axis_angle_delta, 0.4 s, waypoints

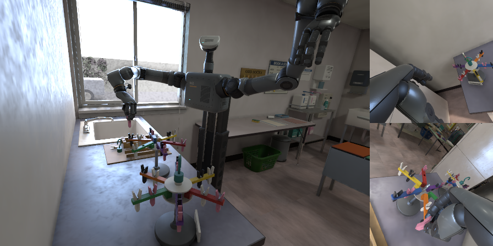R 578 -121 275, 7 -1 -100, -7 100 -1, 5, tips 17 37 123, 24 58 125, 6 58 125, -14 43 56. L 441 606 580, 0 0 -100, -100 0 0, 96, tips 17 13 122, 29 -106 123, 6 -107 125, -18 -107 121. Base. Camera 1104 707 535, -74 -62 -28, -65 75 6

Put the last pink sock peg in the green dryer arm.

right position: 4.0 15.2 -0.3; rotation: -0.39 0.92 0.05 0.3; gripper: 0.0; thumb: 0.2 1.1 -0.4; index: -0.1 -0.7 -0.2; middle: 0.0 -0.6 -0.2; ring: 0.0 0.0 0.0
left position: 0.0 0.0 0.0; rotation: -0.90 0.04 -0.44 0.1
base: 0.0 0.0 0.0
